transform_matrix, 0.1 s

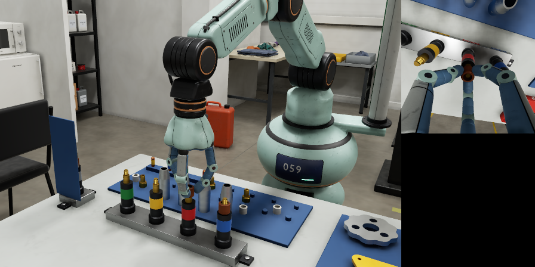R 605 -143 121, 0 0 -100, 39 92 0, 16, tips 0 -17 146, 14 8 146, -14 8 146. Base. Camera 1252 136 469, -88 -35 -32, -37 93 2
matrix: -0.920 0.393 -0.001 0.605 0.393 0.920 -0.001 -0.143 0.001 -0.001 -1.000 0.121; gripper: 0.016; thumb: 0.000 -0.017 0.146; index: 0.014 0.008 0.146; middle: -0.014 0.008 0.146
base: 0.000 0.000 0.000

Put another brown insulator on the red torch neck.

matrix: -0.920 0.393 0.000 0.605 0.393 0.920 -0.001 -0.143 0.000 -0.001 -1.000 0.110; gripper: 0.002; thumb: 0.000 -0.007 0.142; index: 0.000 0.000 0.139; middle: -0.002 0.000 0.139
